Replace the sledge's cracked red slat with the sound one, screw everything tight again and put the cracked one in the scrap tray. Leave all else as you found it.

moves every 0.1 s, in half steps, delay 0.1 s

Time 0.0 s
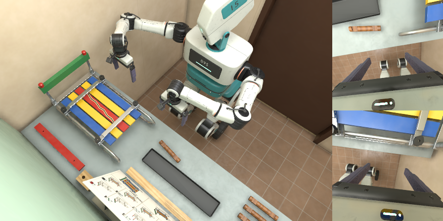C561 R443781463500600500424500565128e445746531 L511784398500600500424500565128e580731371

hold
R500496500 L500496500
R500486500e500486500 L500486500e500486500
R500470500e500470500 L500470500e500470500
R500458500e500460500 L500458500e500460500
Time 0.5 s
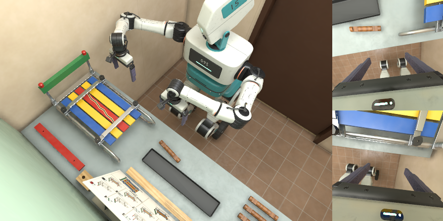C561 R443779463500600500424500565128e445745531 L511782398500600500424500565128e580730371

R500450500e499456497 L500450500e499456502
R500450500e499456497 L500452500e499456502
R500458500e501460498 L500458500e500458500
R500462500e500460500 L500462500e500460500
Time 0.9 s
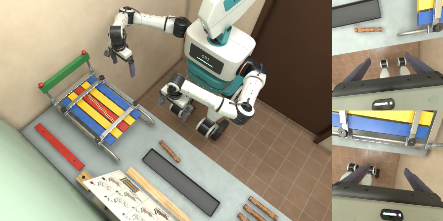C561 R443769463500600500424500565128e445735531 L511772398500600500424500565128e579721372

R500462500e500460500 L500462500e500460500
R500462500e500460500 L500462500e500460500
R500462500e500460500 L500460500e500460500
R500462500e500460500 L500460500e500460500
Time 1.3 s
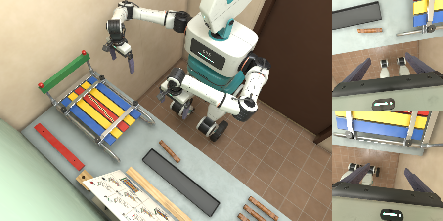C561 R443759463500600500424500565128e445727531 L511763398500600500424500565128e579712372

R500460500e500460500 L500460500e500460500
R500460500e500462500 L500462500e500462500
R500468500e501464503 L500468500e501466498
R500480500e500470504 L500480500e501474498
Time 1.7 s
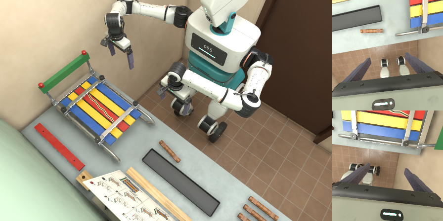C561 R443751463500600500424500565128e445718531 L511754398500600500424500565128e579703372

R500494500
hold
hold
hold
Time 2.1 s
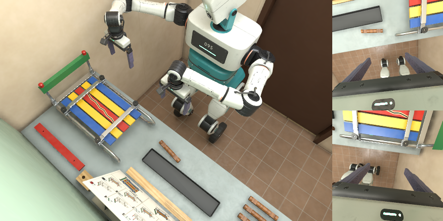C561 R443750463500600500424500565128e445714531 L511753398500600500424500565128e580700371

hold
hold
L501500503502498501500
L500500509504496500500
L498502517508492502500
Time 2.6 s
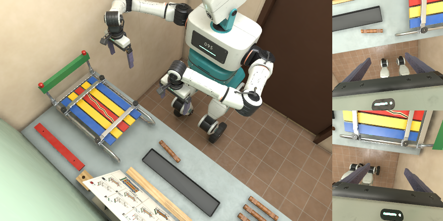C561 R443749463500600500424500565128e445714531 L511752398500600501424499565128e580700371

L495504522514488503500e507502495
L494504528519484503500e510502494
L494502536521480503500e510504494
L494500545526474503500e511508492
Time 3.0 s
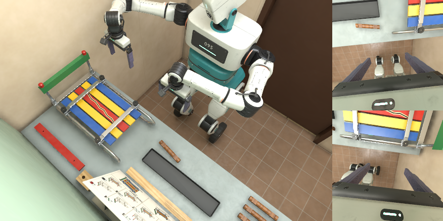C561 R443749463500600500424500565128e445714531 L510753402498600508419493559128e581701371

L491496550531470501500e514510492
L491490554534466500500e514512492
L488484560539462499500e517516489
L486476563546458495500e520516488
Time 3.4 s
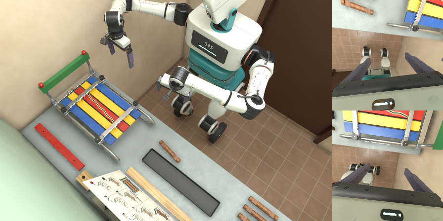C561 R443749463500600500424500565128e445714531 L508752414492595531408481535128e583703369

L484468562550454491500e522512489
L481458560553450486500e522516489
L478446557558448481500e522518489
L473436549564446478500e527522487
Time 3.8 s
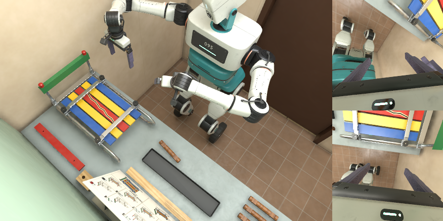C561 R443749463500600500424500565128e445714531 L505747426483582555402481499128e588705367

L469426540570444472500e529518488
L465418527574442465500e529522488
L461412509579442459500e531520489
L459410491585446453500
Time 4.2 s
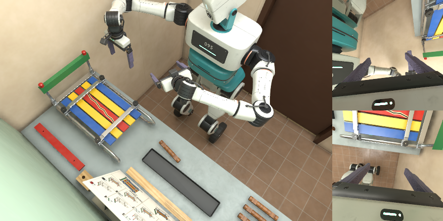C561 R443749463500600500424500565128e445714531 L499732436468553579411512456128e593709364

L461414475587450449500
L464420462587454445500
L467428452590458439500
L470440443592462439500e537502495
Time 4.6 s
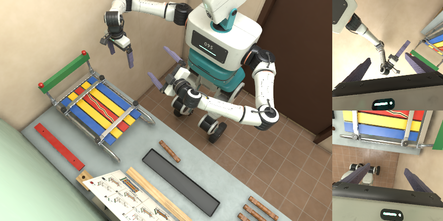C561 R443749463500600500424500565128e445714531 L490711432444512582454578457128e600713362

L471452427597464439500e541504495
L472464417600468438500e539510496
L474480409604472438500
L476498403609472438500
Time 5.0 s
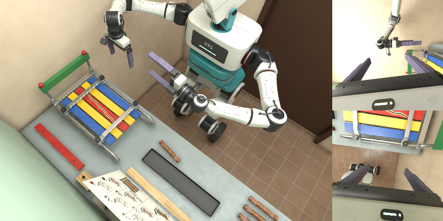C561 R443749463500600500424500565128e445714531 L483700416424490564504598520128e608714361

L482516399610472439500
L490532397613472443500
L497550396614472446500
L506572392614464446500
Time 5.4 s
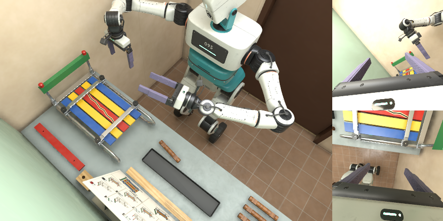C561 R443749463500600500424500565128e445714531 L479701397409487538527551582128e616715361

L517582389597454448500e537500504
L529586395570452451500e534486505
L544586406550452454500e531478506
L562592420542454452500e528480506
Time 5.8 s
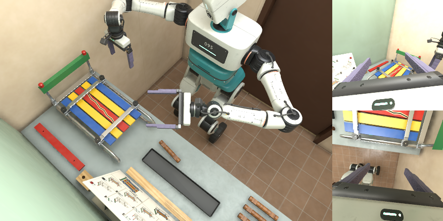C561 R443749463500600500424500565128e445714531 L483720371401512501496465593128e624715362

L575590434535458453500
L582578442520466451500
L585564448503476449500e513482505
L589552457494488449500e513486505
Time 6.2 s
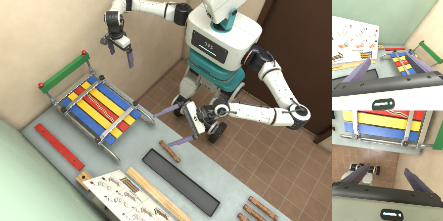C561 R443749463500600500424500565128e445714531 L498738355415548478454452575128e630711363

L594542469492498448500e509486505
L595534484494504449500e509486505
L595528497497508451500e507488504
L593520505501512453500
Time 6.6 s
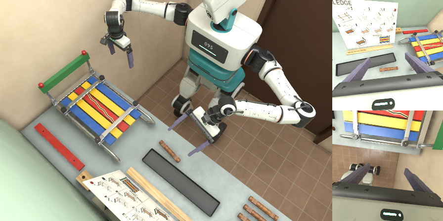C561 R443749463500600500424500565128e445714531 L519748349440575473437476574128e634708364

L591514513504516454500
L587508520507520458500
L581502523508520464500
L575498525509520466500
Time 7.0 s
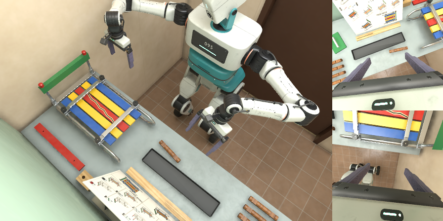C561 R443749463500600500424500565128e445714531 L539752351465592480441495580128e636706366

L570494526509520471500
L562490524510520473500
L557490522508520477500
L549490520509518480500
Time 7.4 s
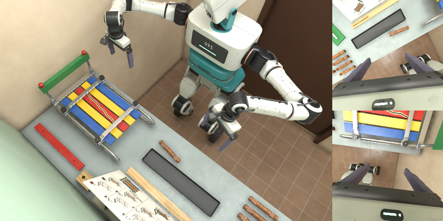C561 R443749463500600500424500565128e445714531 L555751357484598491452501588128e638705366

L542490518510516482500
L534490516508512486500
L526492512506510489500
L519494508504508493500
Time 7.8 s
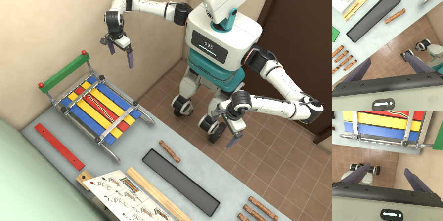C561 R443749463500600500424500565128e445714531 L564749361496600498463500593128e639704367

L512496504
L506498501501502498500
hold
hold
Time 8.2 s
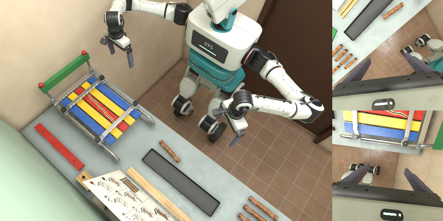C561 R443749463500600500424500565128e445714531 L567748363500600500467500594128e639704367

hold
B500500504
B500500513
L500500500 B500500524
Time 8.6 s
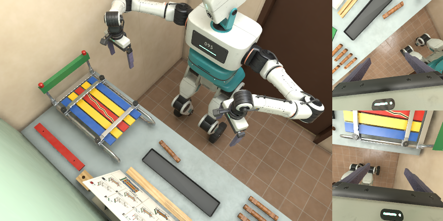C561 R443749462500600500424500564128e445714531 L568748362500600500466500594128e639704367

R501500498 B500500535
B500500546
R501500498 L503500499 B500500555
L503500499500498500500 B500500563
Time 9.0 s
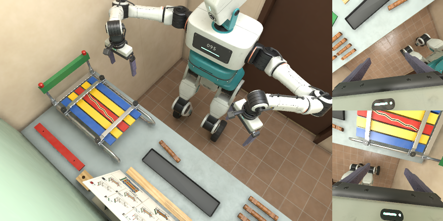C561 R446749449500600500418500557128e441714517 L581748362500600500457500590128e651704374

B500500569
R501500498 B500500573
L502500501 B500500576
B500500577
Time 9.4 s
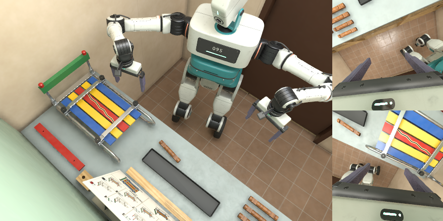C561 R459749420500600500407500536128e438714489 L610748367500600500436500577128e673704392

B500500576
B500500574
B500500570
B500500563
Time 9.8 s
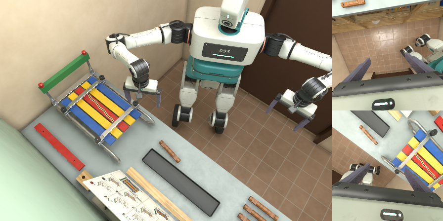C561 R478749395500600501401500513128e442714457 L637748378500600500420500561128e693704418

B500500556
R499500502 L498500499 B500500547
B500500537
L498500499 B500500527
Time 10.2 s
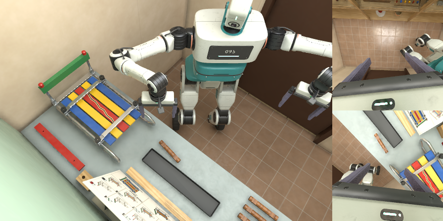C561 R494749380500600500400500497128e449714434 L654748390500600500412500547128e703704439

R497500501 B500500516
L498500499
R497500501
L498500499
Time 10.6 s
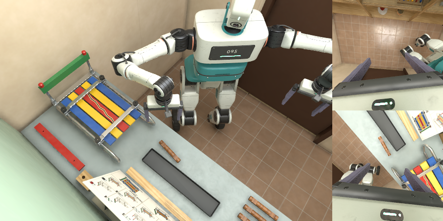C561 R498749377500600500400500493128e452714427 L657748393500600500410500543128e705704446

L500500500500502500500
hold
hold
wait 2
R504500500501500498500
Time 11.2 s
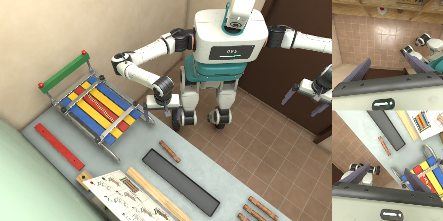C561 R498749378500600500400500493128e452714428 L657748393500600500410500544128e705704446

R515500501500502496500
R527502501500504491500
R540502501503504486500
R553500504505506482500e507494492
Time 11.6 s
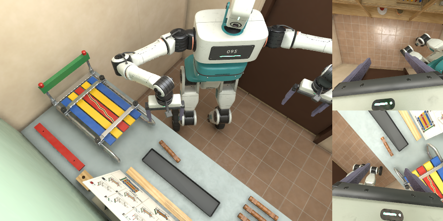C561 R502750378505600501400505495128e452714427 L657748393500600500410500544128e705704446

R563498505505508478500
R574494511507510474500
R585490514512512470500e508498489
R595484518516516466500e508498489
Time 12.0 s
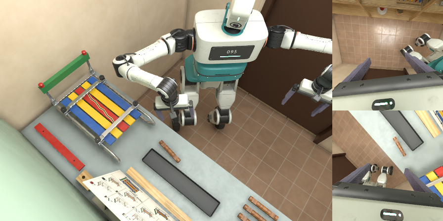C561 R517749379522597505403522502128e454714425 L657748393500600500410500544128e705704446

R605474521520518463500e508498489
R613464527526520460500e513498484
R617452532534524459500e514502483
R618440534541526458500e513500484
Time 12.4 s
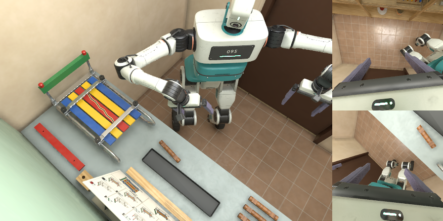C561 R541742384550585516414546522128e456713422 L657748393500600500410500544128e705704446

R618424534549528456500e512498486
R615408531558530456500e517500482
R611396526566530458500e517502482
R601386519574530460500e516502484
